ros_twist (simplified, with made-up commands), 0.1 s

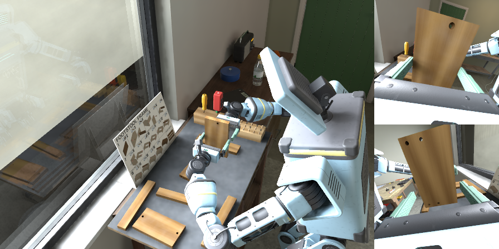R 460 -55 1071, -1 100 1, 100 1 0, 110. L 458 9 1095, -1 -100 0, -100 1 1, 110. Base. Camera 50 1058 2078, 36 -69 -62, -90 -44 -4

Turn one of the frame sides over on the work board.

right_twist: {linear: {x: 0.000, y: 0.000, z: 0.000}, angular: {x: 0.00, y: 0.00, z: 0.00}}
right_gripper: {position: 0.110}
left_twist: {linear: {x: 0.000, y: 0.000, z: 0.000}, angular: {x: 0.00, y: 0.00, z: 0.00}}
left_gripper: {position: 0.100}
cmd_vel: {linear: {x: -0.001, y: -0.002}, angular: {z: -0.02}}
